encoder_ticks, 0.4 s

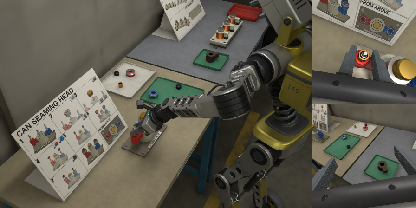R joints 4 59 34 124 -65 75 -31, 373 -266 323, 50 80 -34, 86 -50 9, 110. L joints 52 127 -88 131 -151 28 85, 277 550 110, 59 37 -72, 53 -85 1, 29. Torso joints 436. Base. Camera -478 1060 1004, 59 -48 -65, -64 -77 -1
2094,2716,2434,3459,1311,2904,1695,110,2635,3496,1050,3536,328,2371,3012,29,436,0,0,2048

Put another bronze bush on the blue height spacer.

2094,2716,2435,3459,1312,2904,1695,110,2619,3513,1073,3543,353,2363,3001,29,436,0,0,2048
